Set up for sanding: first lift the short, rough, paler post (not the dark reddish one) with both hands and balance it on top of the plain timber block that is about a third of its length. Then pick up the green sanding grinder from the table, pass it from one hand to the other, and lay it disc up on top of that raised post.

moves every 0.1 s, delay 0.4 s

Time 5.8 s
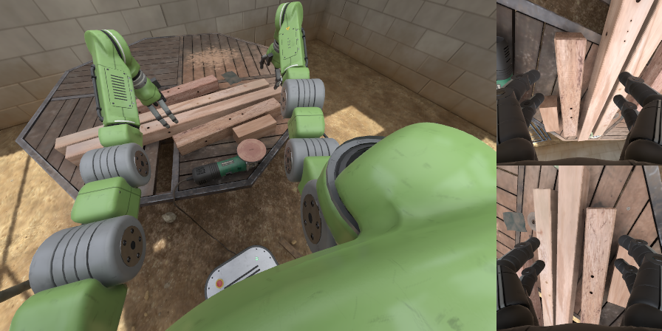C557 R526609446492592538551537422104t518440647i518560647m482560647r482440647e533569346 L418610384509596525448483583103t518560647i518440647m482440647r482560647e429577298

R500516498e501516501 L500517498e501515500
R500516497e500516501 L500516497e500515501
R500517497e500516500 L500516497e500516501
R500517498e500517501 L500517498e501516500
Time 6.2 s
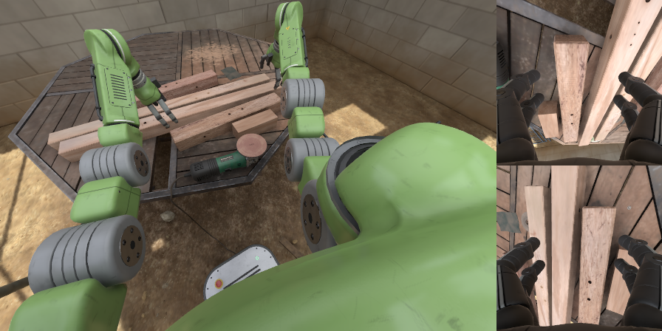C557 R526608446492592538551537422104t518440647i518560647m482560647r482440647e533569346 L418610384509596525448483583103t518560647i518440647m482440647r482560647e429576298

R500515498e500516501 L500516498e501515500
R499514498e500515501 L500515498e501514500
R499514498e500514501 L499515498e501514500
R499513498e500513501 L499513498e501513501
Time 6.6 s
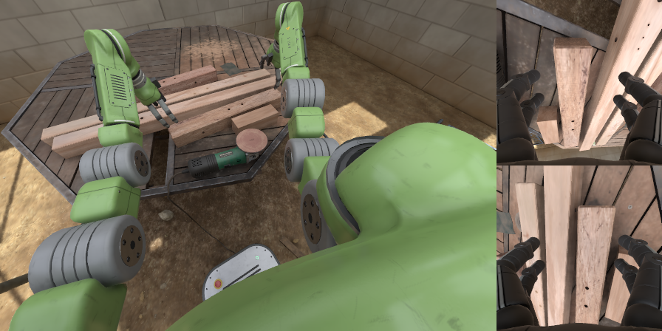C557 R526609446492592538551536422104t518440647i518560647m482560647r482440647e533569346 L418610384509596525448483584103t518560647i518440647m482440647r482560647e429576298

R500509498e500511501 L500509498e501510501
Re500506501 Le500504501
L500500497
hold
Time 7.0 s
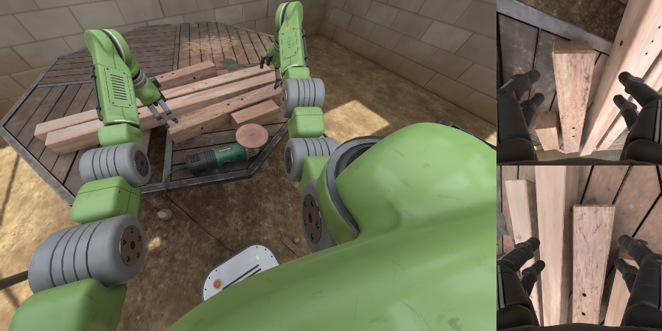C557 R526608446492592538551537422104t518440647i518560647m482560647r482440647e533569346 L418610384509596525448483584103t518560647i518440647m482440647r482560647e429576298

hold
hold
R501510500500500498500 L501510500
R502521503500501496500 L502522501
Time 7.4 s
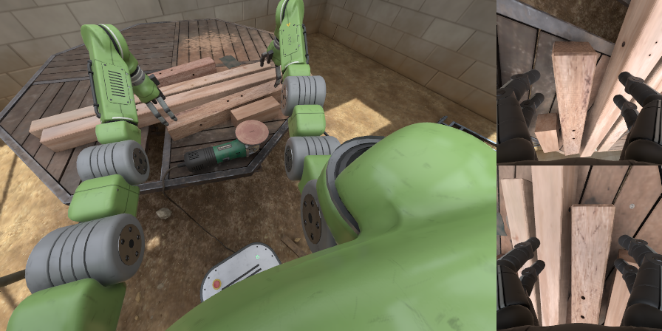C557 R526606446492592538551537422104t518440647i518560647m482560647r482440647e533568347 L418608384509596525448483584103t518560647i518440647m482440647r482560647e429576298

R503534504500501495500 L502535502
R503540505501501495500 L501540502500500500500
R502539502 L501538500
R501531500501500498500 L501531499
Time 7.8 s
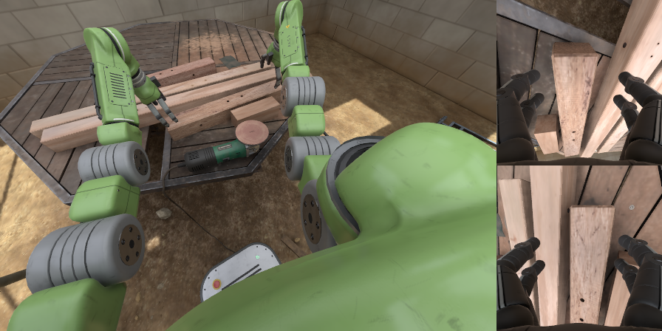C557 R527609446494592538552535422104t518440647i518560647m482560647r482440647e533569347 L418611385509596525448483584103t518560647i518440647m482440647r482560647e429576298

R500524498 L500523498
R499519498 L500519497500500500500
R499514498 L499514498
R500510498 L500510498
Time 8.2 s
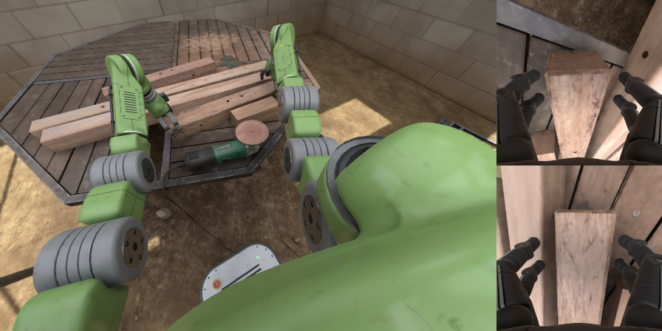C557 R528625448499592538553533422104t518440647i518560647m482560647r482440647e532575347 L419627385509597524448484584103t518560647i518440647m482440647r482560647e430583297

L500504498
R500501497
hold
L500500498
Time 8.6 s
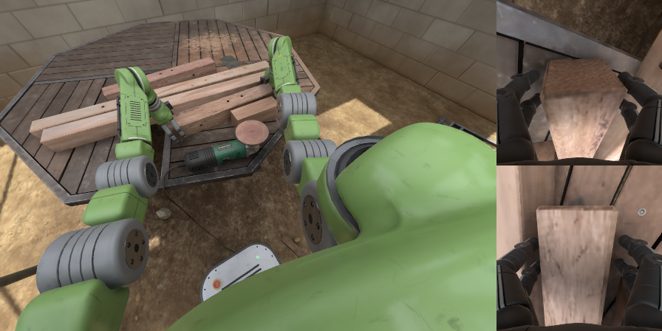C557 R528633449500592538553533422103t518440647i518560647m482560647r482440647e531580347 L419634386509597524448484584103t518560647i518440647m482440647r482560647e430587296

Rt500505500i500498500m500498500r500502500 Lt500494500i500503500m500503500r500497500
Rt500511500i500492500m500493500r500508500 Lt500489500i500508500m500508500r500492500
Rt500508500i500489500m500489500r500511500 Lt500487500i500512500m500512500r500488500
Rt500498500i500489500m500489500r500499500 Lt500492500i500512500m500512500r500488500
Ri500499500m500499500r500501500 Lt500503500i500501500m500501500r500499500
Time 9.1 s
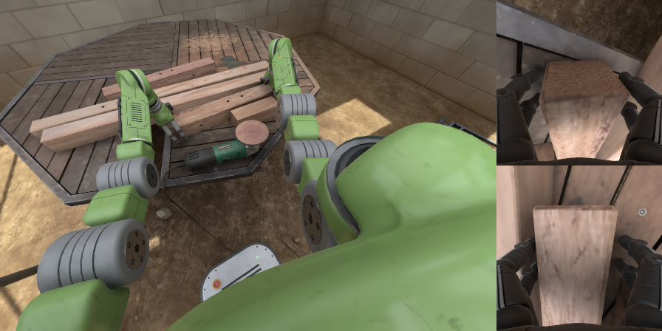C557 R528633449500592538553533422103t518440647i518560647m482559647r482440647e531581347 L419635386509597524448484584103t518560647i518440647m482440647r482560647e430587296

Rt500508501i500487500m500488500r500515500 Lt500500501i500509501m500509501r500492501
Rt500522500i500475499m500475499r500532498 Lt500488501i500523499m500523499r500477499
Rt500530499i500464496m500464496r500539496 Lt500476498i500536494m500536494r500464494
R500499497t500526498i500462495m500463495r500534496 Li500534494m500534494
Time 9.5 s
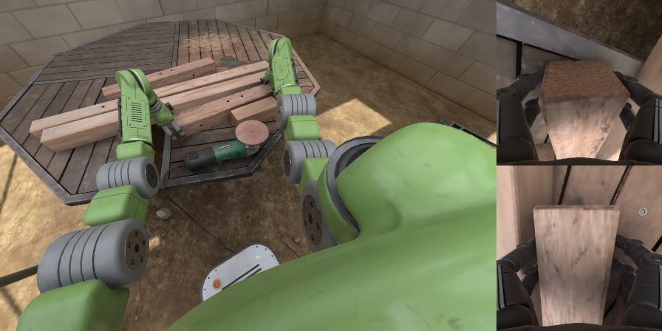C557 R528634448500592538553533422092t518444646i518552647m482552647r482444647e531581347 L419635386509597524448484584083t518549647i518450647m482450647r482549647e430588296

R501497497t500523499m500462495 L500496497m500534494r500465494
R501492497i500461494 L500491497i500534494m500535494
R501485497m500461495 L500484498i500535494
R501478498 L500476498
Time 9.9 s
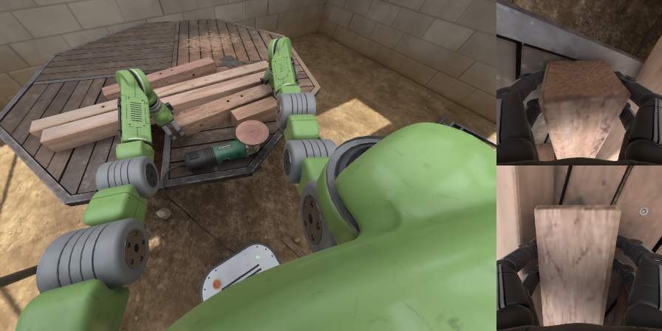C557 R528633449500592538553532422087t519449646i518552647m482551647r482451646e532580347 L419635386509597524448484584080t518549647i518452647m482452647r482548647e431587296

R501468498502500501500 L501467498
R500459498 L501462497
R501448496 L501451495
R503447494 L503449493
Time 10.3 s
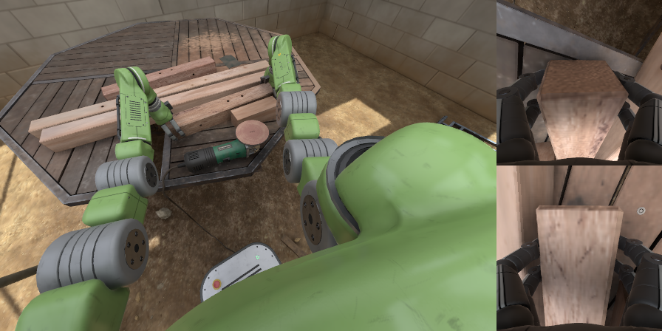C558 R528631447500593537553531421083t519452646i518551647m482550647r482453646e531579346 L419633385510597523448485584079t518548647i518453647m482452647r482547647e431587295

R512451491500500499500 L511453492498500499500
R523463487498500498500 L521464490496500498500
R533476485497500498500e515491500 L531476488495501497500
R538486483497501498500e518500501 L536486486495501496500
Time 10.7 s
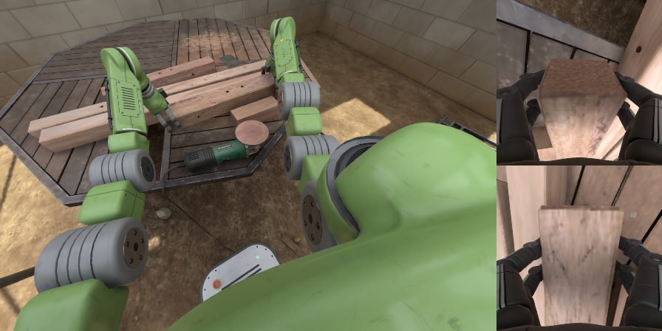C558 R528617447500593537553531421082t519452647i518551647m482550647r482453647e532573346 L419619385509597525448483584079t518548647i518453647m482452647r482547647e430582296

R540491482496501498500e518499498 L538492485494501496500e508495503
R539492482496500497500e518495498 L537494485494501496500e516497502
R535493482497500498500e516500499 L533495485495500497500e515496503
R529493484498501498500e510503500 L527495487495500497500e513493501
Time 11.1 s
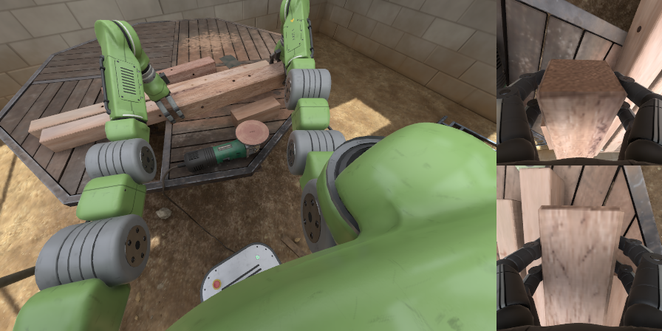C558 R539606444503594533553526419082t519452647i518551647m482550647r482453647e535564347 L429607382511597520449488585079t518548647i518453647m482452647r482547647e434574298

R521493487498500498500 L520495489496500497500
R514494490499500499500 L514495491497500498500
R507494493
R502494495 L502495494
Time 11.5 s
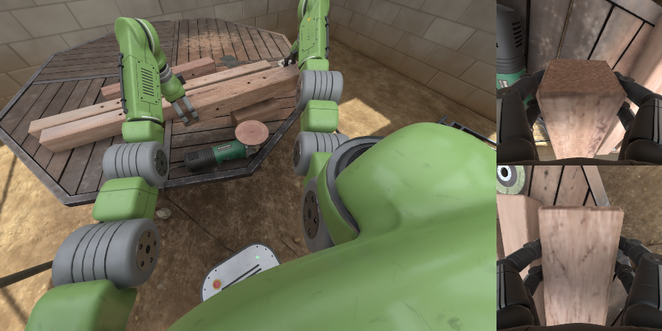C558 R554606438507596526552519417082t519452647i518551647m482550647r482453647e542565346 L443607378515598514450495586079t518548647i518453647m482452647r482547647e440577298

hold
hold
R499493496502499501500
hold
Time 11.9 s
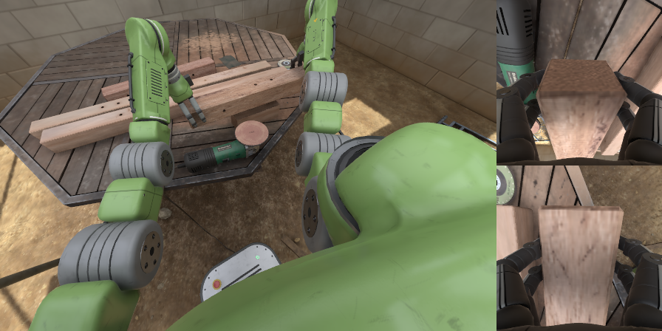C558 R560606436509597524552516416082t519452647i518551647m482550647r482453647e544566345 L448607377516598511450499587079t518548647i518453647m482452647r482547647e443577298

L500494494
L500494493
L499494493499500499500
hold
hold
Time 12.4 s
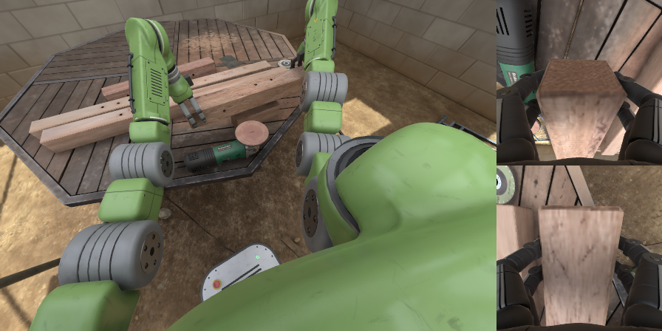C558 R560606436508597524552517416082t519452647i518551647m482550647r482453647e545566345 L448607377516598511450499587079t518548647i518453647m482452647r482547647e443577298

hold
R500497496503499501500 L499499495500500499500
R499501496504499501500 L499504495502500500500
R499507496505500501500 L498509496502500500500
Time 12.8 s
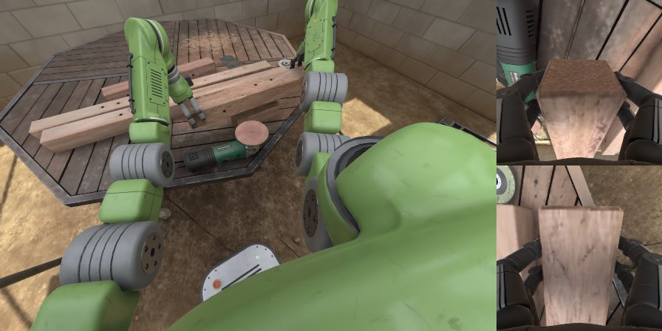C558 R559606436508597524552517416082t519452647i518551647m482550647r482453647e545566345 L448607376517598511450499587079t518548647i518453647m482452647r482547647e443577298

R499508497505500501500i500461494m500463494r500532496 L498511497502500500500
R500508497 L499511496i500533494m500534494r500467495
R500505497 L499509495501500499500
R500503496502499501500 L499505495
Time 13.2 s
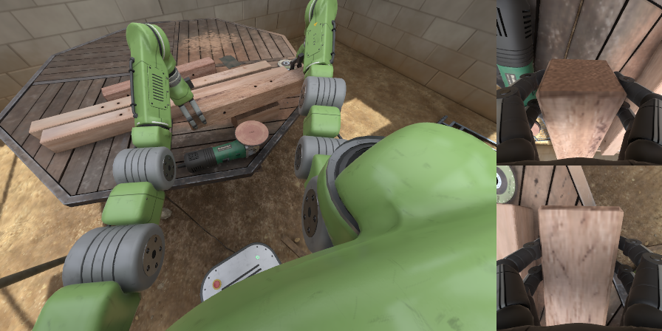C558 R559608436508596526552519417082t519452647i518551647m482550647r482453647e545568345 L448610376516598513450497587079t518548647i518453647m482452647r482547647e443580297

R500500496 L499503496
R500498496 L499500496
R499498496 L499500495
hold
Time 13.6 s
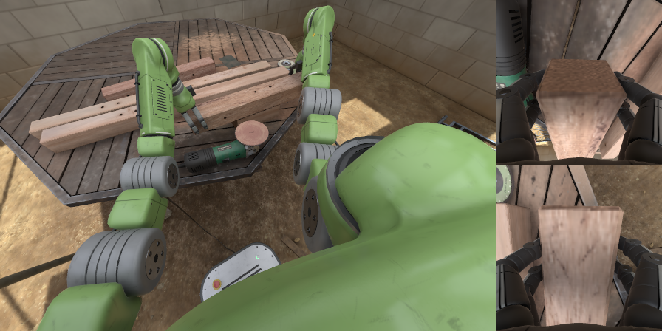C558 R559614436507596528552521417082t519452647i518550647m482550647r482453647e545575343 L448616376516598515450494587079t518548647i518453647m482452647r482547647e443586296

L499500496
hold
hold
R500500496
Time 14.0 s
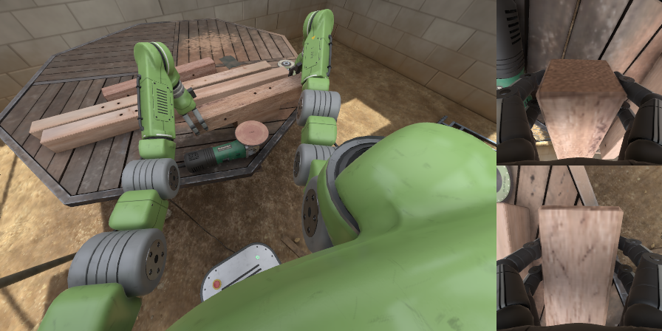C558 R559615436507595529552521417082t519452647i518550647m482550647r482453647e545576344 L448617377516597516450494587079t518548647i518453647m482452647r482547647e443588296

R500502496 L499501495
Lt500481499i500532495
hold
hold
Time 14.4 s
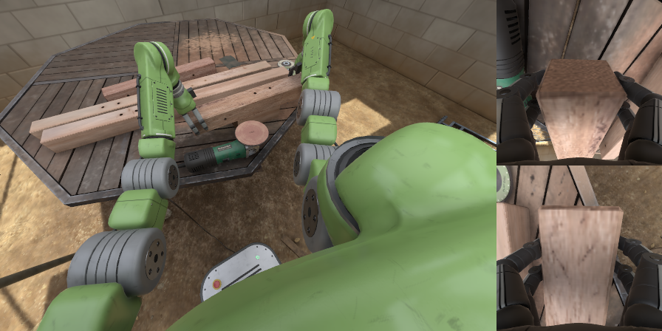C558 R559615436507596529552521417082t519452647i518550647m482549647r482453647e545576344 L448617377516597516450494587079t518548647i518453647m482452647r482547647e443587296

R500495497 L500495497500500500500
hold
R500495497
hold
hold
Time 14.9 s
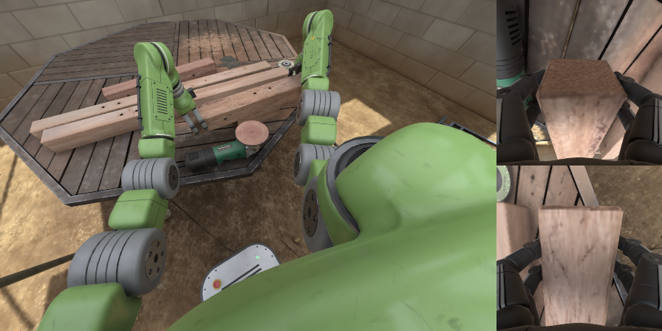C558 R559615437507595529552522417082t519452647i518550647m482549647r482453647e545577344 L448617377516597516450494587079t518548647i518453647m482453647r482547647e443588296

R499493496 L499494496
hold
hold
R500494496
R499493495
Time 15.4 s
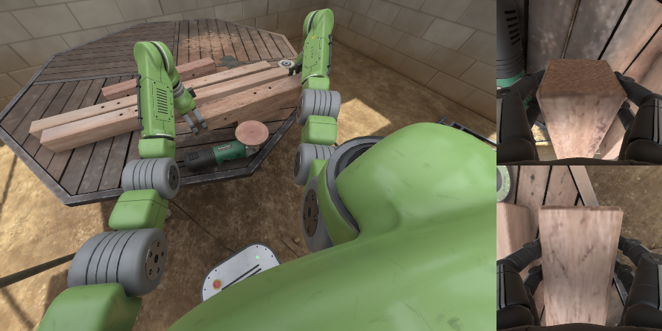C558 R559615436507596529552521417082t519452647i518550647m482549647r482453647e545576344 L448617377516597516450494587079t518548647i518453647m482452647r482547647e443588296

L499494496500500500500
hold
hold
R500497497500500500500t500516500i500465495m500467495r500529496 L500498496t500483500i500529496m500530496r500471496
Rt500508500i500484500m500485500r500513500 Lt500492500i500513499m500514499r500487499
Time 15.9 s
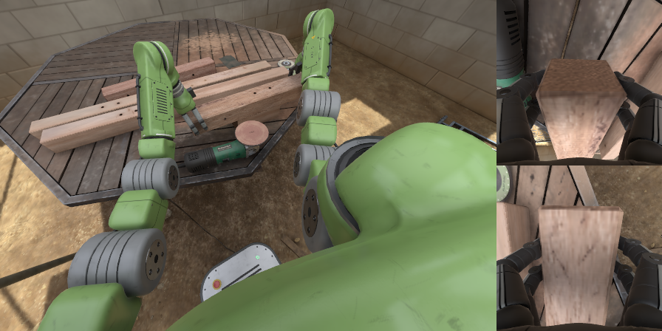C558 R559615436506596529552521417082t519452647i518550647m482549647r482453647e545576343 L447617377515598516450494587079t518548647i518453647m482452647r482547647e443588295

R500497497t501500500i500501500m500501500r500500501 Lt500500499i500499500m500499500r500500501
Rt500499500i500501500r500499500 Lt500501500i500499500r500501500
Rt500499500i500501500m500501500r500499500 Lt500501500i500498500m500498500r500501500
Rt500499500i500502500m500502500r500499500 Lt500501500i500498500m500498500r500501500
Rt500498500i500504500m500504500r500498500 Lt500502500i500496500m500496500r500502500
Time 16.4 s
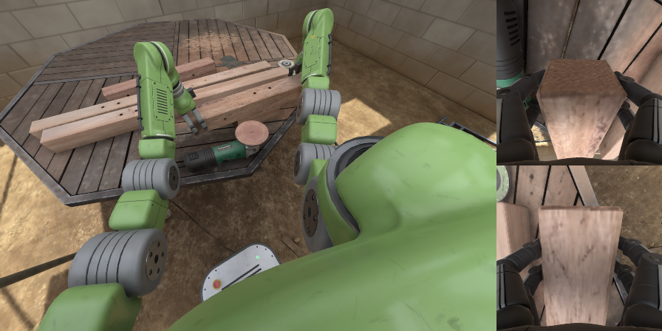C558 R559615436507596528551521417083t519452647i518550647m482550647r482452647e545576344 L448617377515597516450493587079t518548647i518453647m482452647r482547647e443588296

Rt500492500i500508500m500508500r500490499 Lt500509500i500490500m500491500r500509500
Rt499490500i500506500r500489499 Lt500510500m500491500r500511500
Rr500492499 Li500493499r500508499
Rt500498500r500498500 Lt500501499r500502499
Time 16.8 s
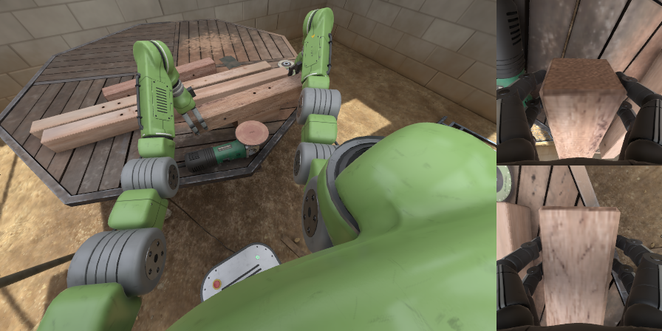C557 R559614437507596529552521417088t519448647i518552647m482552647r482449647e545575345 L448617377516597516450494587085t518552647i518451647m482450647r482551647e443587296

Rt500501500r500501500 Lt500498500
Rt500502500 Lr500499500
Rm500501499
hold
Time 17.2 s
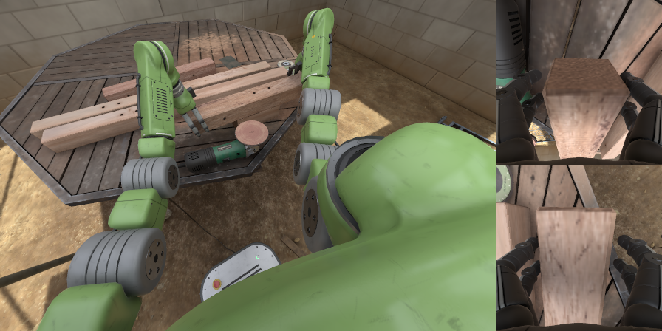C557 R559614437506596529552522417105t518438647i518559647m482559647r482439647e545576345 L448617377515597516450494587104t518562647i518442647m482441647r482561647e443587297

hold
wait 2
L500499500
R499498498501500499500 L499500501499500499500
hold
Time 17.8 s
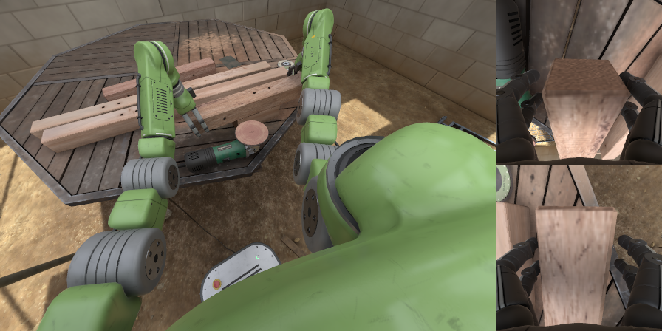C557 R559614437506596529552521417103t518440647i518559647m482560646r482440647e545576345 L448617377515598516450494587104t518560647i518440646m482441647r482560646e443587297

hold
hold
R500498498 L500498498
R500493498 L500494497
R501485497 L500489497
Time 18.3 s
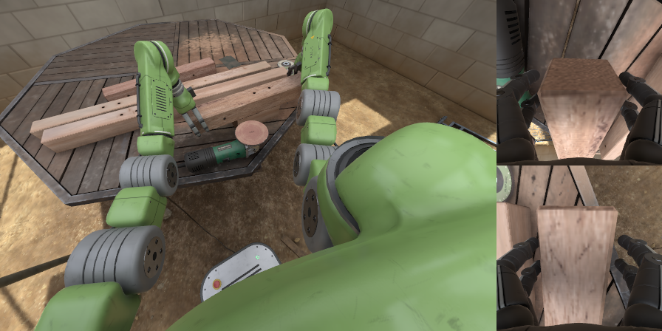C557 R559614437507595529552522417103t518440647i518559647m482560646r482440647e545576344 L447617378516598515450495587104t518560647i518440646m482441647r482560646e443586297

R500472496 L499480497
R498461494 L499471496
R490455488501498500500 L499464495
R481457482501496500500 L499460493501500500500
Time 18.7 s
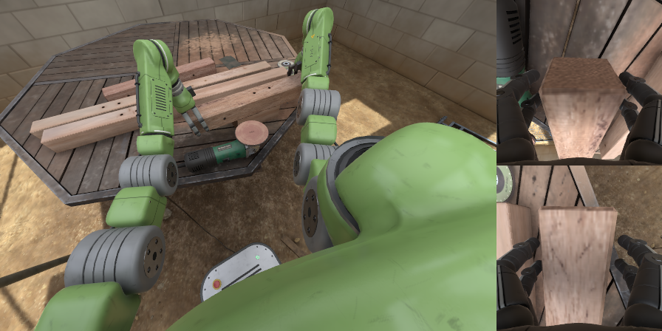C557 R559613437507595529552522417103t518440647i518559647m482560646r482440647e545576345 L448616378516598515450495587104t518560647i518440646m482441647r482560646e443586297

R472462477502495500500 L501461488504502499500
R466467474503494500500 L504464482506504499500
R463470472503493499500 L506469476506505498500
R462469471502493499500 L508471473506506496500
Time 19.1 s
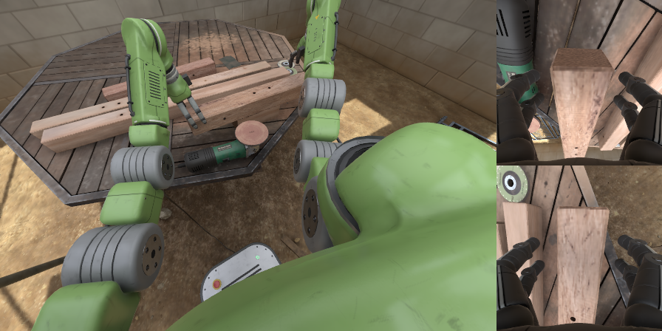C557 R557598434507595530553522418103t518440647i518559647m482560646r482440647e544568344 L447604377516598515450495587104t518560647i518440646m482441647r482560646e442579298

R463469471502493499500 L509480469504507494500
R463470472503493499500 L510491467501508491500
R463471472503494499500 L509506468497508488500
R463471472503494499500 L508519472494508487500
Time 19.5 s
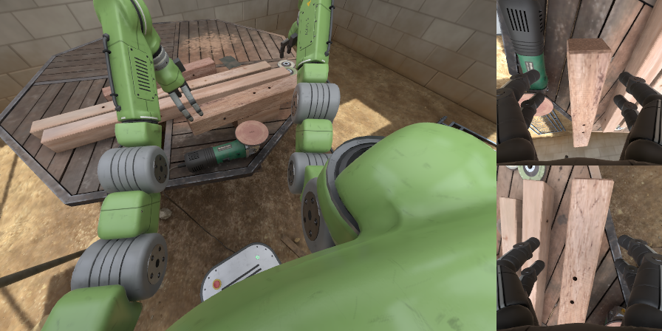C557 R543584424505593535560526425103t518440647i518559647m482560646r482440647e538567338 L449590370519596522455489588104t518560647i518440646m482441647r482560647e442574294

R463470473502493499500 L507528476491507486500
R464471473502493499500 L507531479490505487500
R468473475503494499500 L507529484493504490500
R473478479502495500500 L507525490496502494500
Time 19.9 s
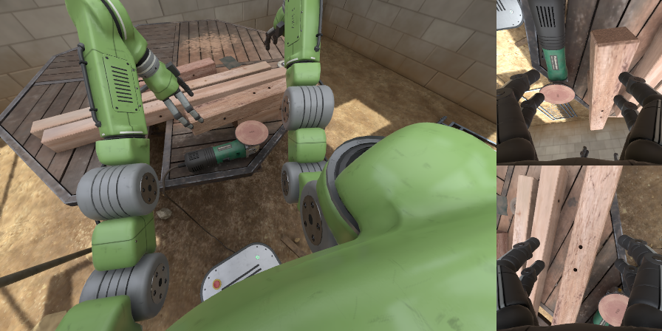C557 R528571413503591540567528432103t518440647i518559647m482560646r482440647e531564330 L454588358534592520463493593104t518560647i518440646m482440647r482560647e441572282

R479482484502496500500e491492493 L507519495498501497500
R485487488e493496498 L506514498e501508502
R492494493 L503507499
R497496497500499500500 L501501499
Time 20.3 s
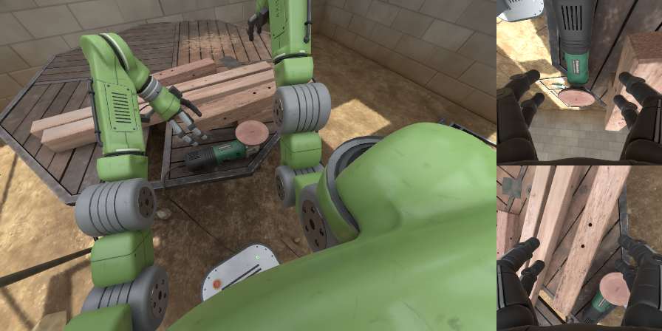C557 R514560403500590544574530439103t518440647i518559647m482560646r482440647e525558322 L457600350549587508470509595104t518560647i518440646m482440647r482560647e439578277

L500500498500500500500
hold
Rt500503500i500499499m500496500r500503500 L500500499t500497500i500504500m500501499r500497500
Rt500505500i500496499m500494500r500505500 L503507500t500495500i500506500m500504499r500495500
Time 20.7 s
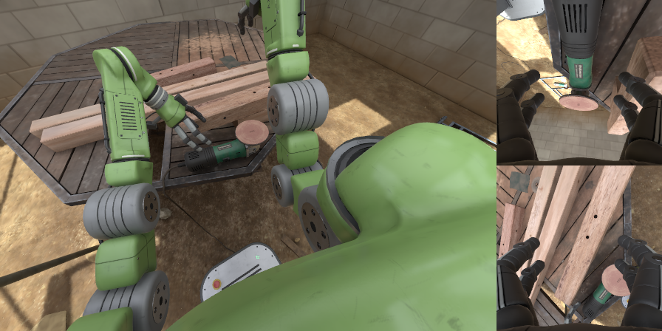C557 R509555400499589545575531442103t518440647i518559647m482560646r482440647e522555320 L459604350551586506471511595104t518560647i518440646m482440647r482560647e439581276

Ri500496500m500494500r500505500 L508516500i500506500m500504500r500495500e505508500
Rt500503500i500495500r500505500e500499501 L513526500499501501500t500497500m500505500r500495500e507514500
Rt500502500i500497500 L516531501t500498500
Rt500502500 L517535501t500498500
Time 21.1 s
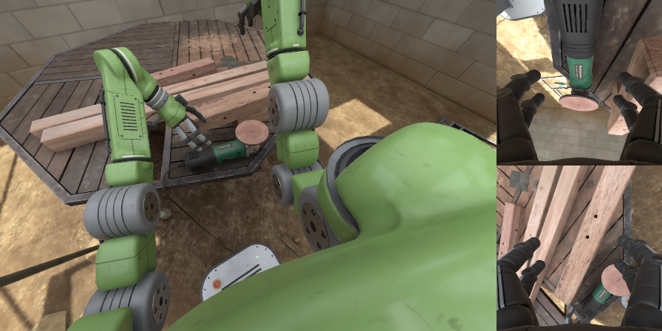C557 R509555400499589545576530442101t518442647i518558647m482558646r482441647e522555320 L460605350551586506471511595100t518558647i518442646m482441647r482559646e439582276

Ri500494501m500494501r500506501 L516534501i500506501m500505501r500494501
Ri500499500m500499500r500501500 L514530500i500501500m500501500r500499500
Ri500501500r500499500 L511524499m500499500r500501500
Rm500502500 L508519499i500498500
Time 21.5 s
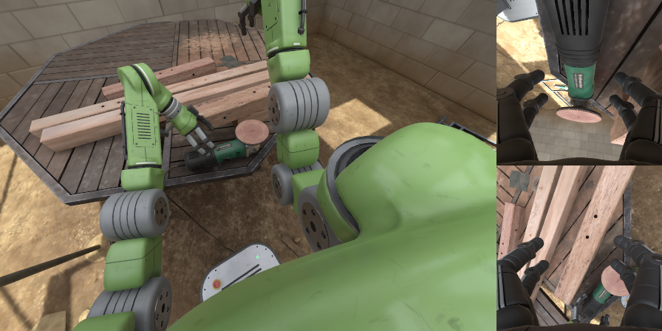C557 R509555400499589545576530442092t518446647i518554646m482554646r482446647e522555320 L465616351550586504471512595092t518554647i518446646m482447646r482553646e442587276

L506515499
L505510499
L504508499
hold
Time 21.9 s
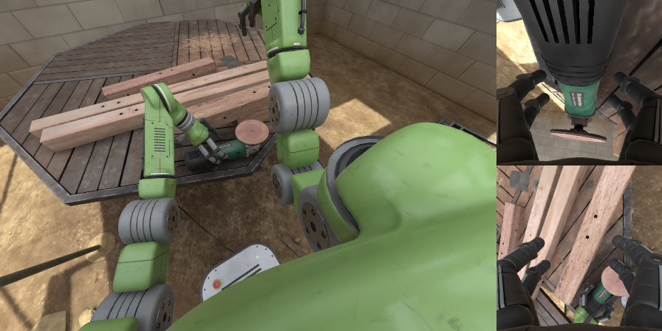C557 R509555400499589545576530442089t518447647i518552647m482552646r482448647e522555319 L471628351550586504472512595089t518553646i518448646m482448647r482552647e445597275

hold
hold
Lt500493500i500505500m500505500r500495500
Lt500487500i500511500m500511500r500489500
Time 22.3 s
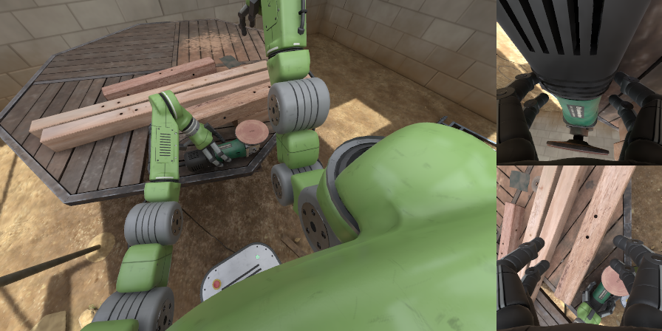C557 R509555400499589545576530442090t518447647i518553647m482553647r482447647e522555319 L473632351550586504471512595090t518553646i518447647m482447647r482553647e446600275

Lt500488500i500512500m500512500r500488500
Li500512500m500512500r500488500
Lt500497500i500512500m500499500r500488500
Lt500497500i500512500r500488500
Lt500492500i500499500r500501500
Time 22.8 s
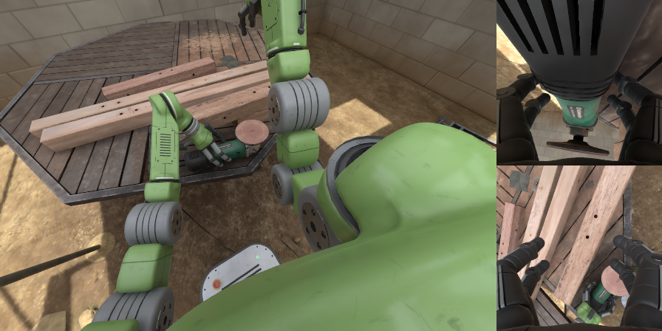C557 R509555400499589545576530442090t518447647i518553647m482553647r482447647e522555319 L473632351550586505471512595079t518547647i518452647m482452647r482548647e446600275

Lt500492500i500501499m500501500r500499499
Lt500492498i500516497m500517498r500485497
R500499498 Lt500484496i500531492m500531494r500471492
Lt500476493i500540487m500537490r500463488
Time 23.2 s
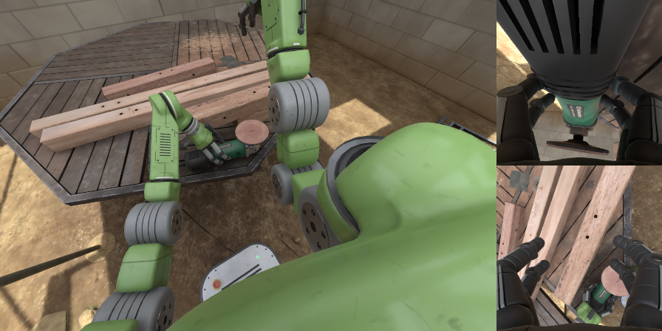C557 R509555400499589545576530442090t518447647i518553647m482553647r482447647e522555319 L473632352550586505471512595060t518538647i518462647m482455647r482538647e446600275

Li500538488m500536491
L500498498
L500494498
L500488498501500500500
L500480497502500500500
L501468497504499500500
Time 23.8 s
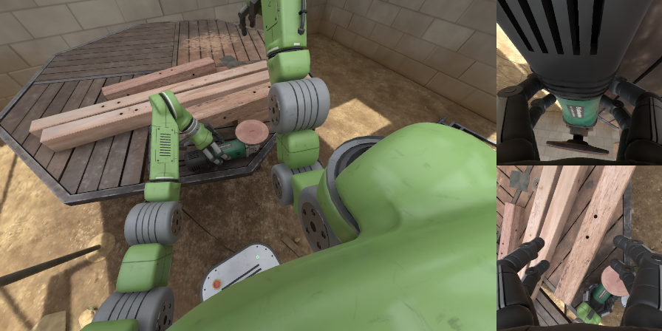C557 R509555400499589545576530442090t518447647i518553647m482553647r482447647e522555319 L473632351550586504471512595057t518536646i518464647m482459646r482536646e446600275

L501458497504499500500
L499447496504499499500
L498443495504499500500
L499442495505498500500
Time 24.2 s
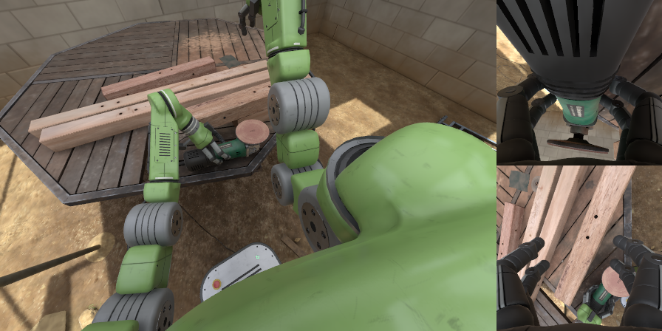C558 R509555399499589545576530442090t518447647i518553647m482553647r482447647e522554319 L473629350550587505471511595057t519536646i518464647m482459647r482536646e446600273

L501446495504498500500
L501446497505498500500
L502446500505498500500
L506453509504495500500
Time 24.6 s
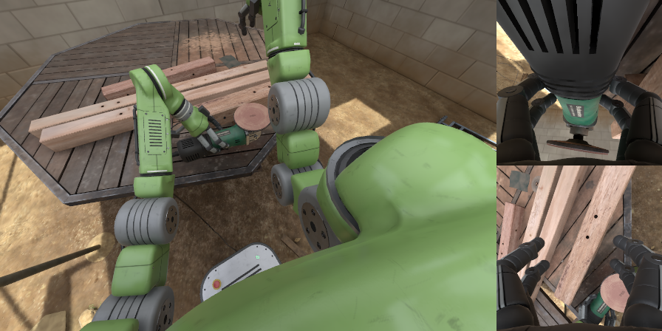C557 R509555399499589545576530442090t518447647i518553647m482553647r482447647e522554319 L473610350549586511469505595057t519536646i518464647m482459647r482536646e446593274

R499498497 L511463523504492501500
R498499497 L515474533504490502500
R498499497500499501500 L517481539504489503500
R497498497 L518485540504487503500
